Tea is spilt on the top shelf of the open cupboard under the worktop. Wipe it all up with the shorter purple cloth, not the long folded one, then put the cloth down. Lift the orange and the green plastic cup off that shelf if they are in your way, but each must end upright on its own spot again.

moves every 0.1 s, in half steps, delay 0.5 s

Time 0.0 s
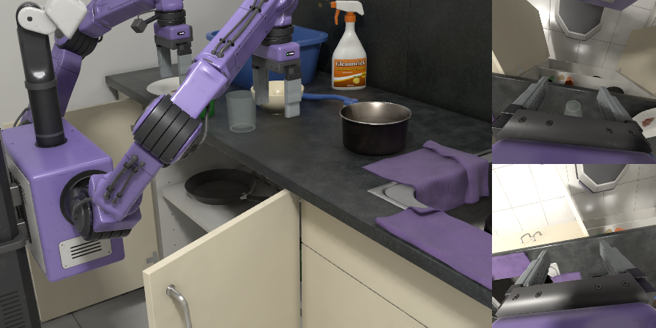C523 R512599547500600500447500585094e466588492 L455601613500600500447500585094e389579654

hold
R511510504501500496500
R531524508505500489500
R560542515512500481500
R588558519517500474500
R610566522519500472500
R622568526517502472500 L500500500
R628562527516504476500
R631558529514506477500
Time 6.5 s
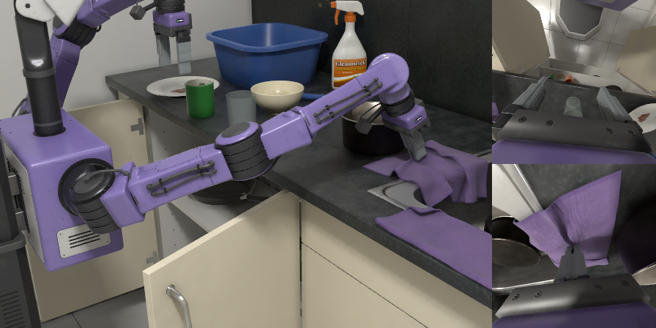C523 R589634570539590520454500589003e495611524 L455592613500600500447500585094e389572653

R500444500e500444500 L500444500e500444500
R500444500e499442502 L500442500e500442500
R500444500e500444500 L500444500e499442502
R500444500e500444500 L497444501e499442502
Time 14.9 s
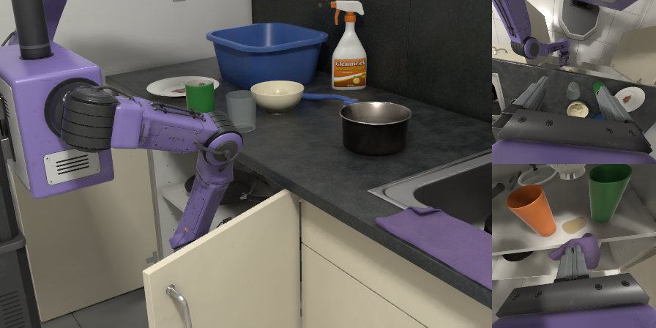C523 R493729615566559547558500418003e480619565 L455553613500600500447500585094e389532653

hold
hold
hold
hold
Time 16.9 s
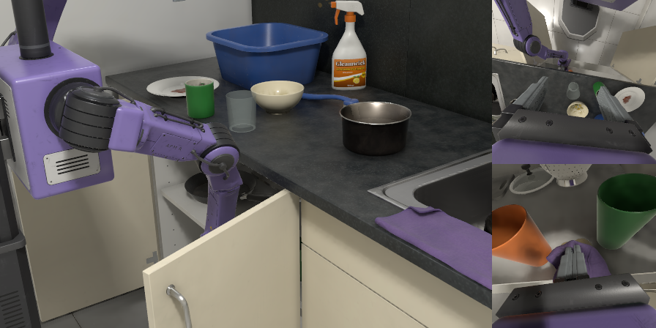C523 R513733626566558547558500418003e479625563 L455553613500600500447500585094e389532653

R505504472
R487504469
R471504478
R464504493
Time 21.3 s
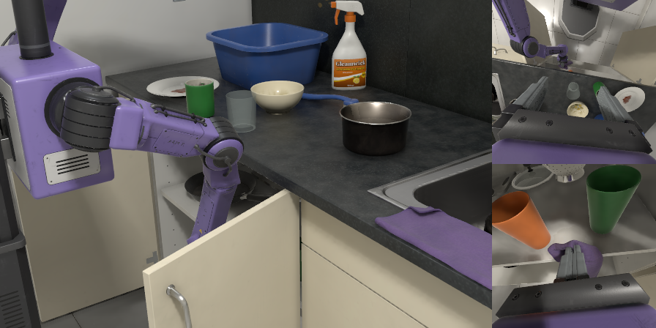C523 R502731617566559547558500418003e481622563 L455553613500600500447500585094e389531654

hold
hold
hold
hold
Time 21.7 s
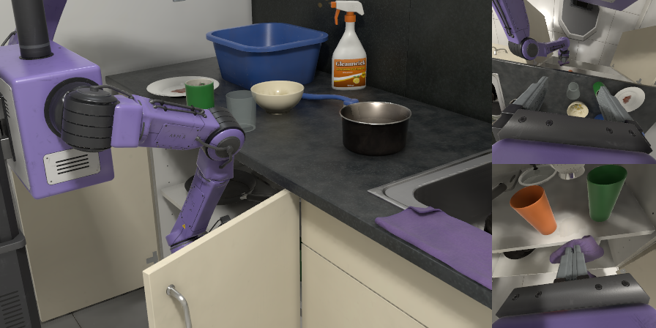C523 R490726612565560547558500418003e482617565 L455553613500600500447500585094e389531654

hold
hold
hold
hold
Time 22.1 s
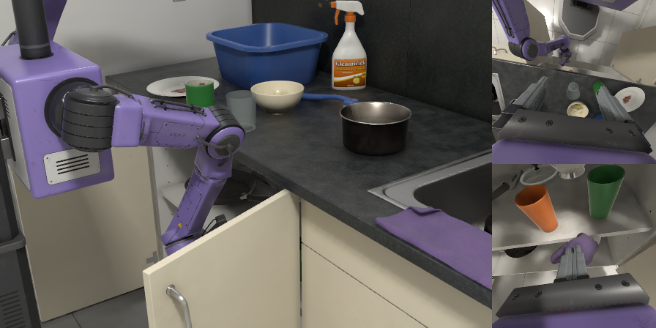C523 R488725611565560547558500418003e481616565 L455553613500600500447500585094e389531654

hold
hold
hold
hold
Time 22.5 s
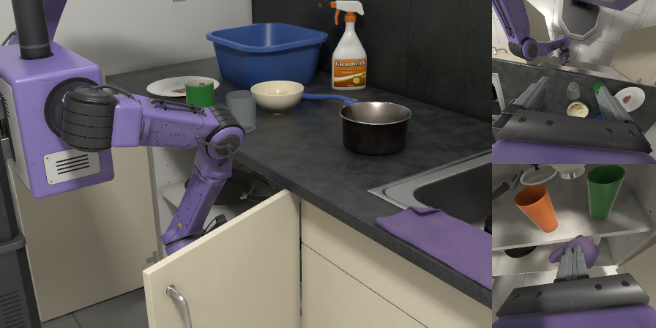C523 R488725611565560547558500418003e481616565 L455553613500600500447500585094e389531654

R488480492496500507500
R476458484492502512500e519446500
R460424475487504521500e531408495
R449398469483506528500
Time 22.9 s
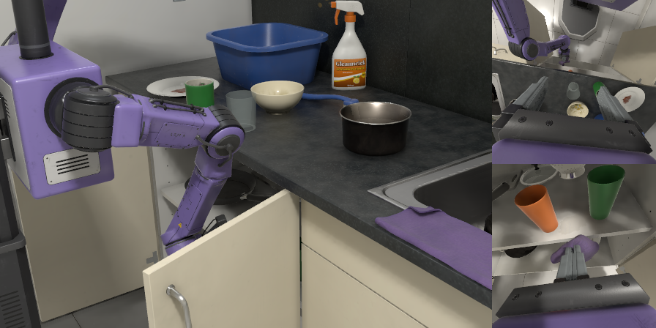C523 R488725611565560547558500418003e481616565 L455553613500600500447500585094e389531654

R445378468480508531500
R447366469478510531500
R450360472476510528500
R455358475475510526500
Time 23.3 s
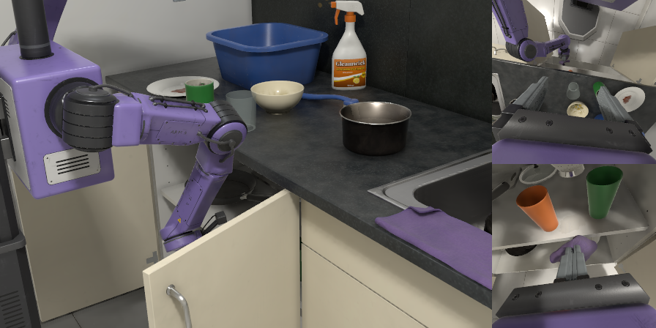C523 R487722610563563545557501418003e483614565 L455553613500600500447500585094e389531654

R459356477474510523500e505368445
R463354478474512523500e499374437
R470352476476512522500e494382427
R477352474478510523500e492392412
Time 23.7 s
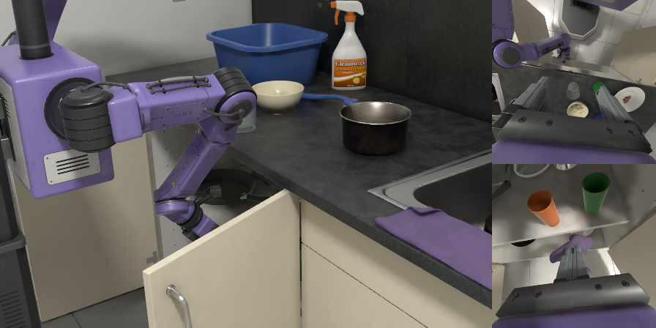C523 R479704605554576535554501416003e488595562 L455553613500600500447500585094e389532654

R486352471481510521500
R496354465483508522500
R508354463487508521500
R519356460491506522500
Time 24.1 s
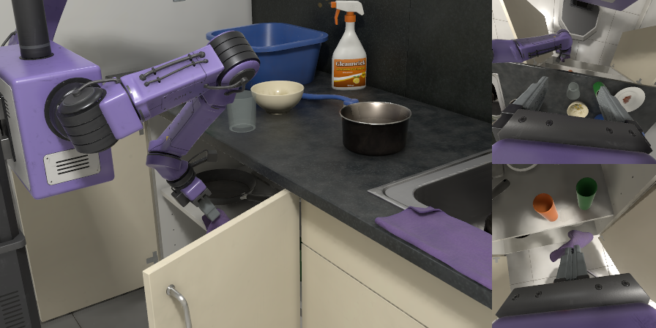C523 R473682602545586522549496413003e490575553 L455553613500600500447500585094e389532653

R529360455495504522500
R538362451498504520500
R548366448501502517500
R554370448503502516500
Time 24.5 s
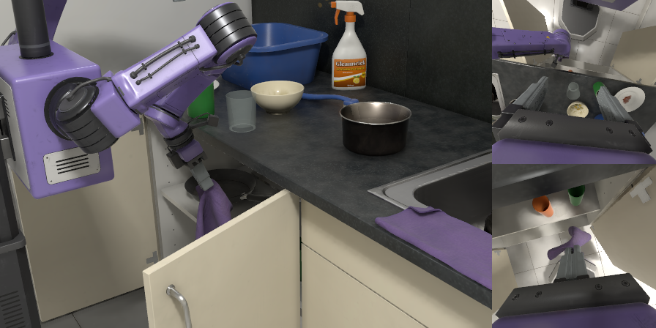C523 R471660597536592511545493411003e489560539 L455553613500600500447500585094e389531654

R559372447505500516500
R563374446507500517500
R567376446507500517500
R572378443508502515500
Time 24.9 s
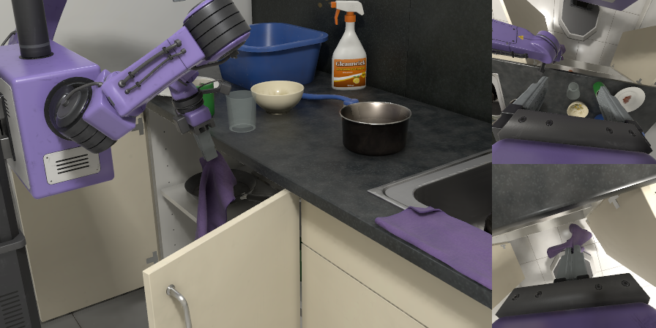C523 R476639590526596508544495410003e486553516 L455553613500600500447500585094e389531654

R577382442507502513500e479534439
R583388442508502509500e490538453
R594394441e496534467
R605404441506502502500
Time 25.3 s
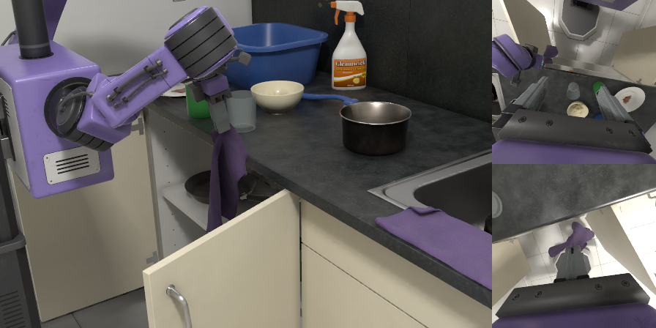C523 R483622583519598510544501410003e481554495 L455553613500600500447500585094e389531654

R615416442503502497500
R625428443503504490500e499504496
R635446444503504484500e506508500
R645464447502504480500
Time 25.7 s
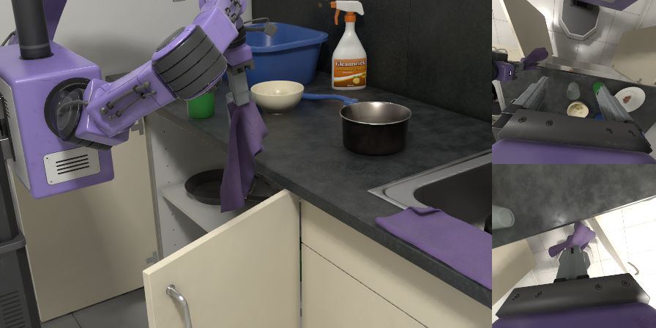C523 R496602574512598515543509410003e477559484 L455553613500600500447500585094e389532654

R651486453501504475500
R655504461500504475500
R653528473500506475500
R648550483501506477500
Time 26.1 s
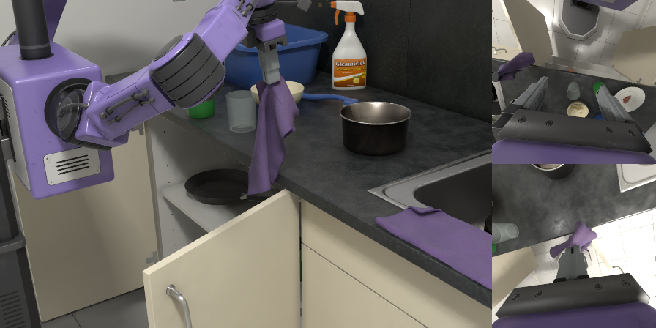C523 R513589565514597518543510410003e477561481 L455553613500600500447500585094e389532653

R635574498502506482500
R623592509500504485500
R609608520502504488500
R600616527
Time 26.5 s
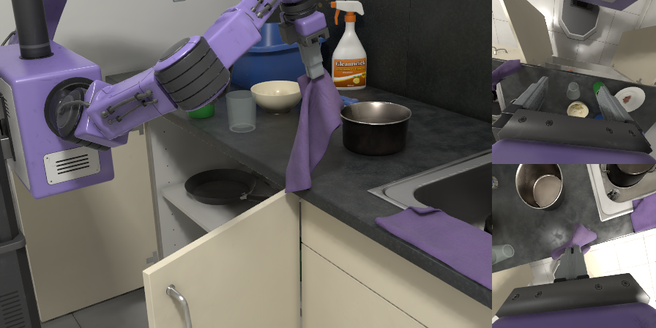C523 R535586558525595518542506410003e478563482 L455553613500600500447500585094e389531654

R593622531502502492500
R590624533502502492500
R588626534502502492500
R584624533502504492500
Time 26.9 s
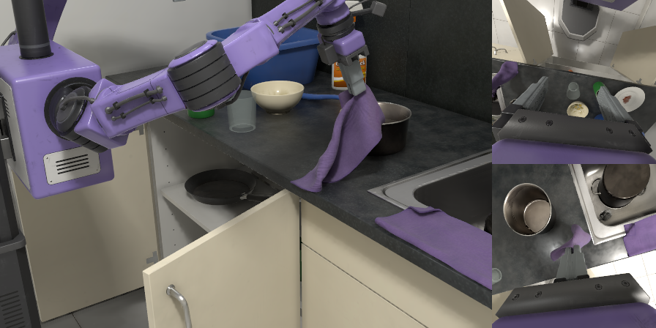C523 R555597558534593518540503409003e482565486 L455553613500600500447500585094e389531654

R576614532
R566602529
R552582522
R536560518
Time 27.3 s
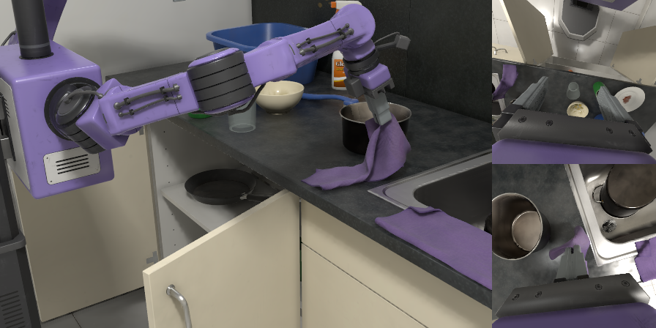C523 R569615563537591518540502408003e488569493 L455553613500600500447500585094e389531654

R522536509
hold
R504508501
hold
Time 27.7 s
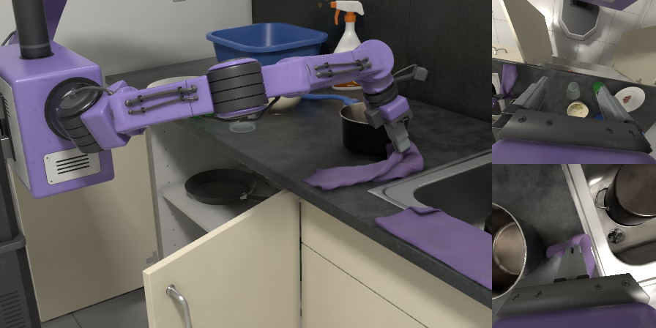C523 R580630567539590518539502408003e494575503 L455553613500600500447500585094e389531654

hold
hold
hold
hold
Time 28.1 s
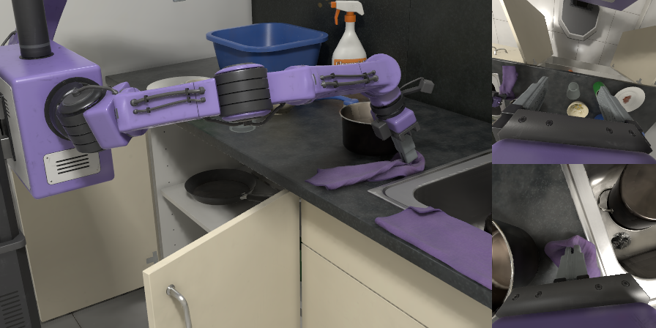C523 R584637569540590519538502408003e496579509 L455553613500600500447500585094e389531654

hold
hold
R500500500500500500540
R500500500500500500540
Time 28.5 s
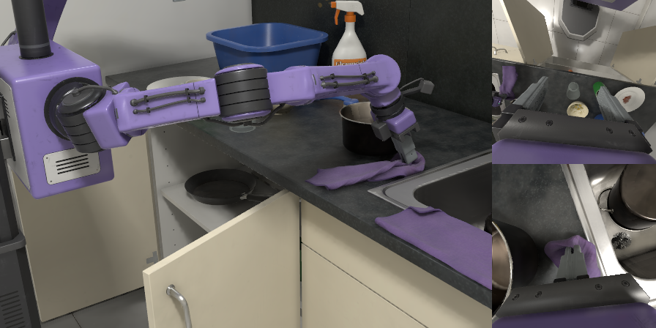C523 R584638570540590519538502408003e496579509 L455553613500600500447500585094e389531654

R500500500500500500539
hold
R500496500
R497480497
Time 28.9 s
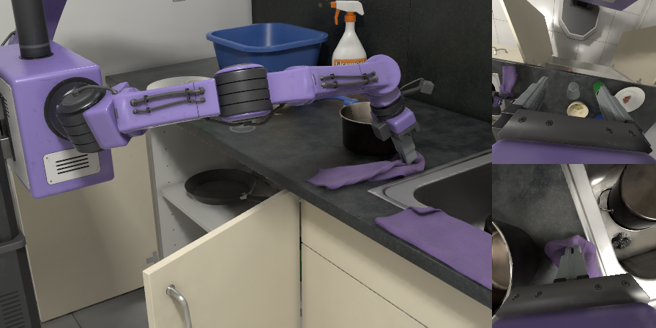C523 R584638569540590518538502408003e496579509 L455553613500600500447500585094e389531654

R490460493
R482434484
R471414478
R461402471
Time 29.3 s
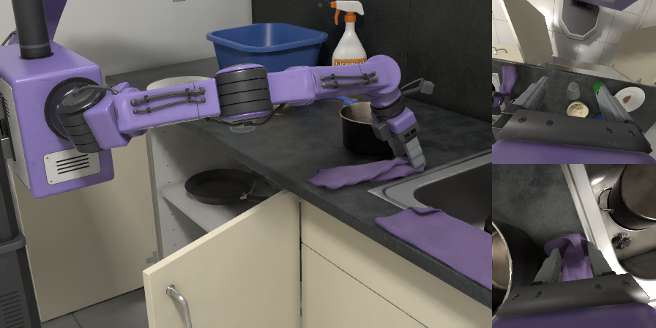C523 R585638569540590518538502408052e496579509 L455553613500600500447500585094e389531654

R451398464
R438402457
R433408454
R434420456
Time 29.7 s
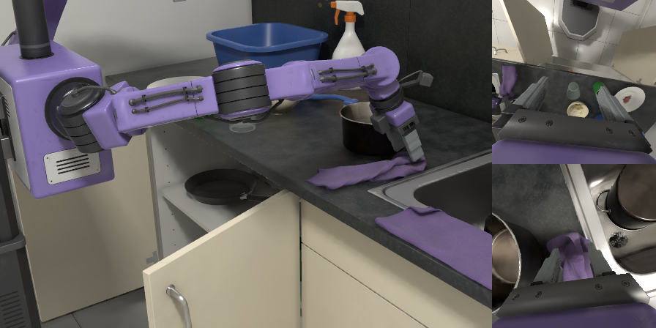C523 R583632568540590518538502408052e496577507 L455553613500600500447500585094e389531654

R446436464
R465460477
hold
R493494496
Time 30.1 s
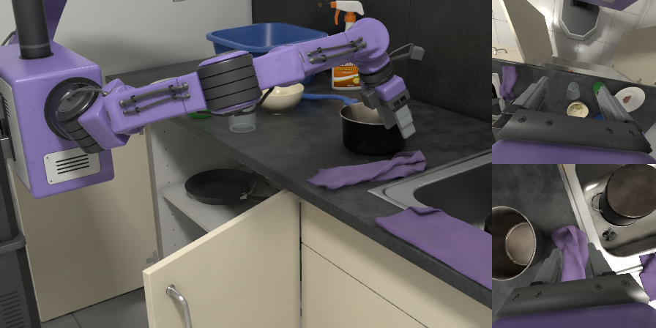C523 R576616563540590519538502408052e491571499 L455553613500600500447500585094e389531654

hold
hold
hold
hold
